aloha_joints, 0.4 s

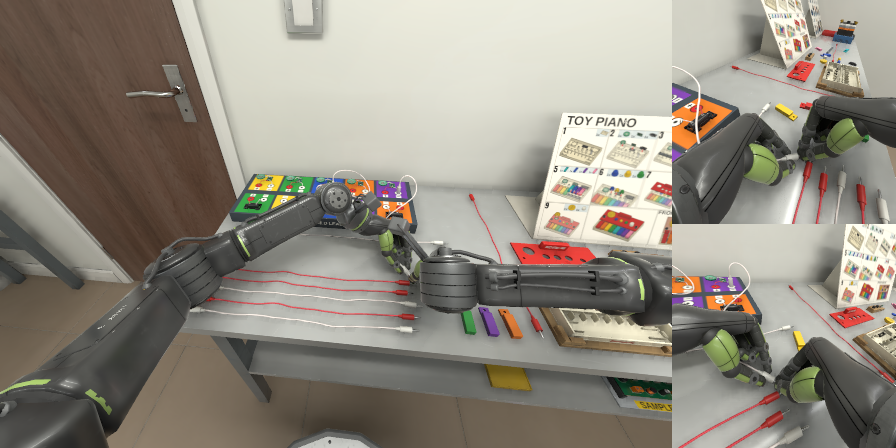R joints 84 40 -97 130 38 -99 143, 452 -130 15, 29 27 -92, 69 -72 1, 0, tips 15 41 124, 17 50 125, 6 44 69, -10 41 62, -21 40 56. L joints 65 14 -67 74 97 -60 10, 477 -107 15, -51 -39 -76, -64 77 4, 0, tips 15 -34 124, 16 -55 126, 6 -44 72, -10 -40 63, -21 -39 57. Torso joints 240. Base. Head 6 42. Camera 105 7 466, 74 7 -67, 10 -100 0
[1.142, 0.244, -1.162, 1.287, 1.685, -1.042, 0.173, 0.00, 0.015, -0.034, 0.124, 0.016, -0.055, 0.126, 0.006, -0.044, 0.072, -0.010, -0.040, 0.063, -0.021, -0.039, 0.057, 1.469, 0.699, -1.698, 2.264, 0.669, -1.722, 2.499, 0.00, 0.015, 0.041, 0.124, 0.017, 0.050, 0.125, 0.006, 0.044, 0.069, -0.010, 0.041, 0.062, -0.021, 0.040, 0.056, 0.240, 0.000, 0.000, 0.000, 0.100, 0.733]

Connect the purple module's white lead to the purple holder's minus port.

[1.143, 0.246, -1.162, 1.290, 1.685, -1.043, 0.175, 0.00, 0.016, -0.051, 0.119, 0.019, -0.037, 0.119, 0.006, -0.044, 0.067, -0.010, -0.041, 0.060, -0.021, -0.040, 0.054, 1.500, 0.738, -1.679, 2.310, 0.706, -1.727, 2.479, 0.00, 0.016, 0.050, 0.122, 0.018, 0.043, 0.122, 0.006, 0.044, 0.072, -0.010, 0.040, 0.064, -0.021, 0.039, 0.058, 0.241, 0.000, 0.000, 0.000, 0.100, 0.733]
